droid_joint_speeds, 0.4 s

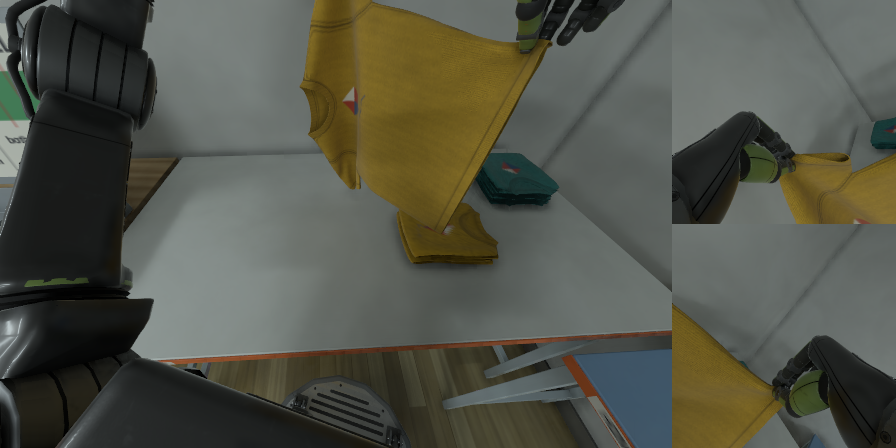R joints 156 15 -111 98 -96 99 -84, 460 -101 424, 45 -28 -85, 72 -44 53, 0, tips 15 36 123, 21 47 125, 6 46 125, -12 47 122, -27 49 110. L joints 117 25 -53 53 81 -74 0, 618 152 513, 45 -28 -85, -72 44 -53, 0, tips 15 -39 126, 22 -52 126, 6 -49 127, -12 -47 122, -27 -49 110. Torso joints 292. Base. Camera 98 22 460, 65 18 -73, 27 -96 0

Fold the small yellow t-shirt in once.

[0.00, 0.01, 0.00, 0.00, -0.01, 0.00, 0.01, 1.00, 0.000, 0.000, 0.000, 0.000, 0.000, 0.000, 0.000, 0.000, 0.000, 0.000, 0.000, 0.000, 0.000, 0.000, 0.000, 0.01, -0.01, 0.00, -0.02, 0.00, 0.00, -0.01, 1.00, 0.000, 0.000, 0.000, 0.000, 0.000, 0.000, 0.000, 0.000, 0.000, 0.000, 0.000, 0.000, 0.000, 0.000, 0.000, 0.000, 0.000, 0.000, 0.000]
